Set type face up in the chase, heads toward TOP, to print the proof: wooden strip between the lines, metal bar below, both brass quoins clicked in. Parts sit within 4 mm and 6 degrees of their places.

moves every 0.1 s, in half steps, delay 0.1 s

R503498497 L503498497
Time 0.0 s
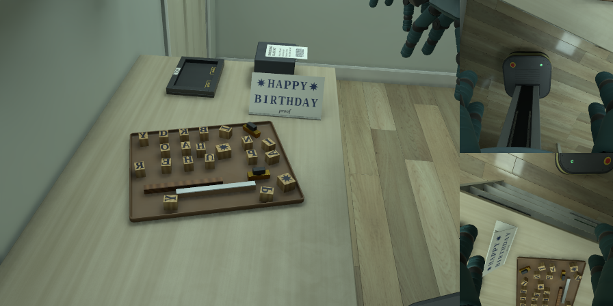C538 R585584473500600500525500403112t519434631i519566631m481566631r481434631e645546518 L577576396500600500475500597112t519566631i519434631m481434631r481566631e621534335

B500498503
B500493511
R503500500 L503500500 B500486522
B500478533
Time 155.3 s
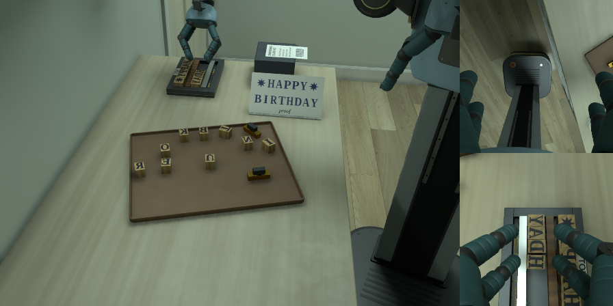C538 R480636530492579439401500513034t519475631i519525631m481525631r481475631e522551511 L571576381500600500412500547112t519566631i519434631m481434631r481566631e646535373

Re515496516
Re522494523
hold
hold
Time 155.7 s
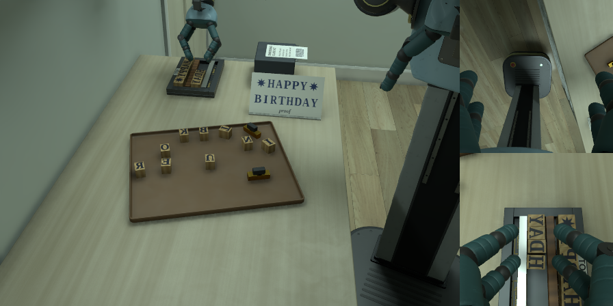C538 R480636530492579439401500513034t519475631i519525631m481525631r481475631e524550513 L571576381500600500412500547112t519566631i519434631m481434631r481566631e646535373

hold
hold
hold
R498488483501512501500
R493480457501526501500e520446489
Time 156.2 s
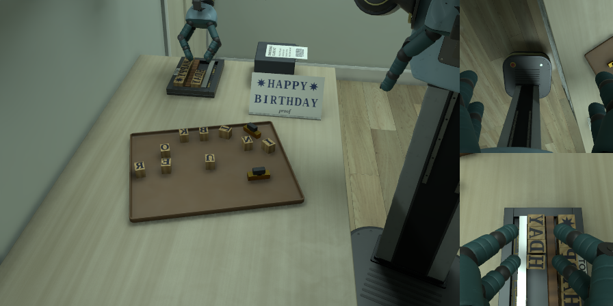C538 R480636530492579439401500513034t519475631i519525631m481525631r481475631e525550514 L571576381500600500412500547112t519566631i519434631m481434631r481566631e646535373

R481474413503550500500e533408471
R471474373504572499500
R466478345504590499500
R465484332504600496500
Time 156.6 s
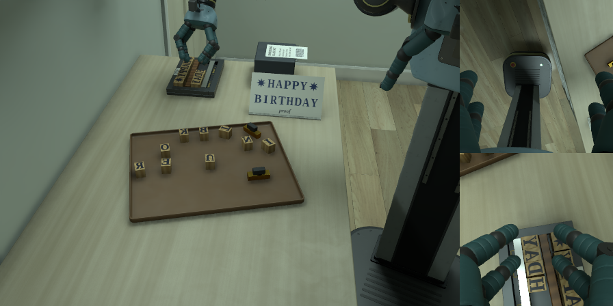C538 R476633519478580444406499535034t519475631i519525631m481525631r481475631e530538511 L571575382500600500412500547112t519566631i519434631m481434631r481566631e646534373

R470490334503604494500
R476494346503602494500
R489496384503584494500
R502498421502564493500
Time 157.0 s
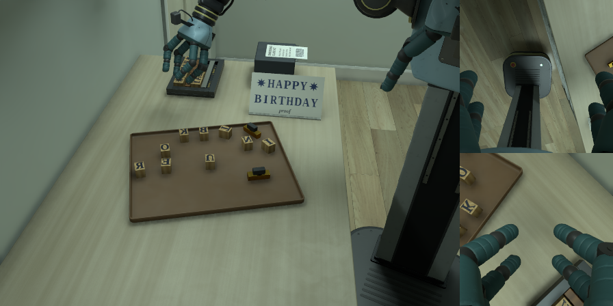C538 R469632494453581465439498579034t519475631i519525631m481525631r481475631e537524502 L571576381500600500412500547112t519566631i519434631m481434631r481566631e646534373

R509498445499546493500e550580634
R506500456499536496500e529588613
R500498459500534497500e504574568
R497496459501534499500
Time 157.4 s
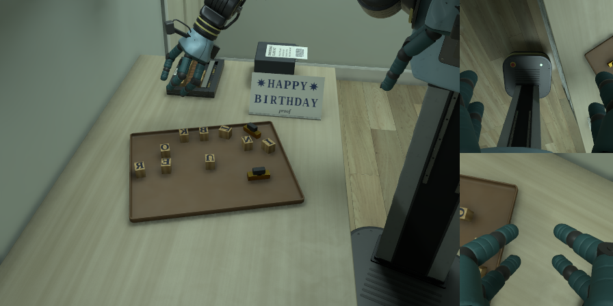C538 R469632483448583481466500594034t519475631i519525631m481525631r481475631e545532519 L571575382500600500412500547112t519566631i519434631m481434631r481566631e646534373

R497498448500548497500
R499498432500570497500
R504498425500590497500
R511496424499602496500
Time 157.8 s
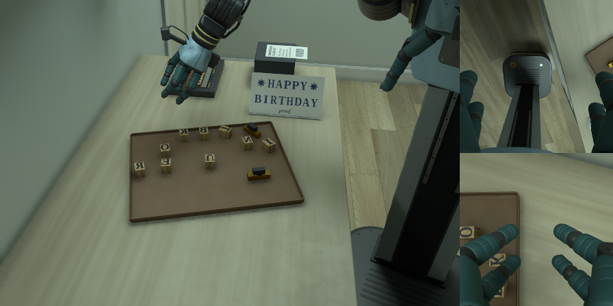C538 R468632475447584495490500600034t519475631i519525631m481525631r481475631e540541523 L571576381500600500412500547112t519566631i519434631m481434631r481566631e646535373

R520496434499606496500
R531498449497608494500
R542498463496608496500
R550498477496608496500
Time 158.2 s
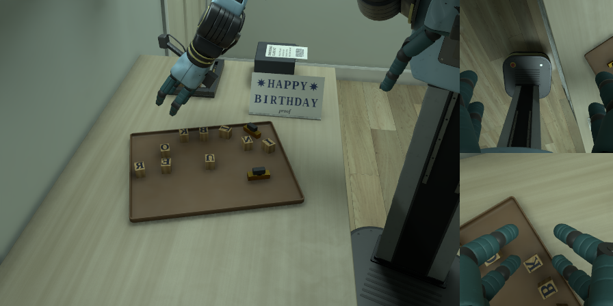C538 R470632464455586522544500590034t519475631i519525631m481525631r481475631e525553515 L571576381500600500412500547112t519566631i519434631m481434631r481566631e646535373

R560500490496608496500
R565500502496608496500
R572504512496608496500
R577508521496608498500
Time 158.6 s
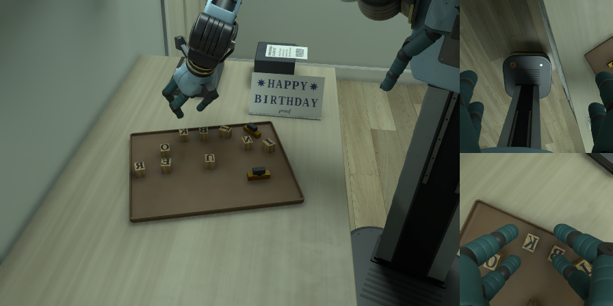C538 R478632462476588541587501549034t519475631i519525631m481525631r481475631e517562509 L571576381500600500412500547112t519566631i519434631m481434631r481566631e646534373

R583518529494608500500
R585528535494608500500
R577540532494594500500e515484519
R560546526496572498500e511490514
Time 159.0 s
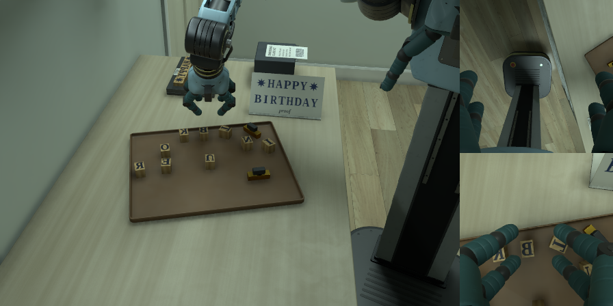C538 R491635465502590544600501493034t519475631i519525631m481525631r481475631e517562509 L571576381500600500412500547112t519566631i519434631m481434631r481566631e646534373

R539540518497546500500e507498510
R521526511497526500500
hold
R506502503
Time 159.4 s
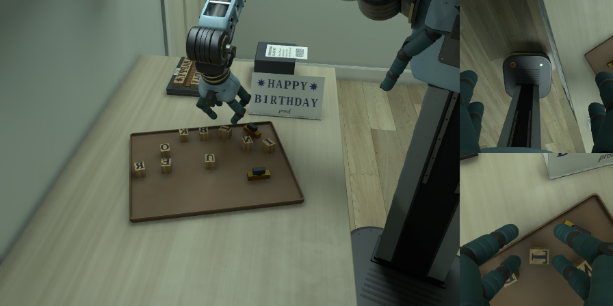C538 R499641468516590540592501462034t519475631i519525631m481525631r481475631e519561511 L571576381500600500412500547112t519566631i519434631m481434631r481566631e646534373

hold
hold
R503500500
R504506499
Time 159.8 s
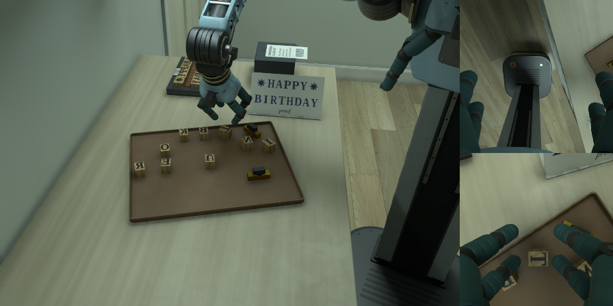C538 R499642469517591539592500460034t519475631i519525631m481525631r481475631e519561511 L571576381500600500412500547112t519566631i519434631m481434631r481566631e646534373

R504514499
R504524499
R504530499
R503528500
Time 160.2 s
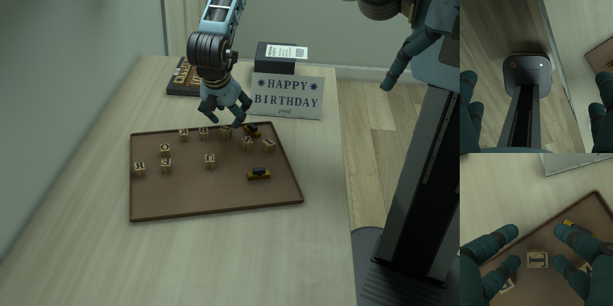C538 R500644468517591539592500460034t519475631i519525631m481525631r481475631e519561511 L571576381500600500412500547112t519566631i519434631m481434631r481566631e646534373

R503522500
hold
hold
hold
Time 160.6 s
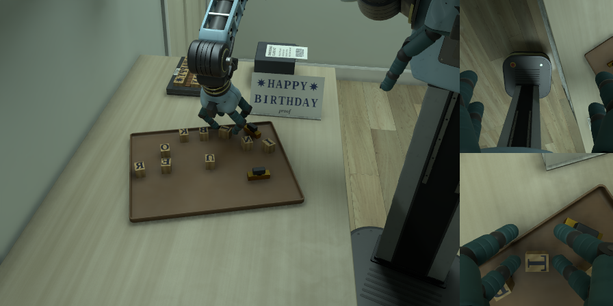C538 R500648468517591539592500460034t519475631i519525631m481525631r481475631e518563510 L571576381500600500412500547112t519566631i519434631m481434631r481566631e646534373

hold
Rt500505500i500495500m500496500r500505500
hold
Rt500505500i500495500m500496500r500505500
Rt500501500i500499500m500499500r500501500
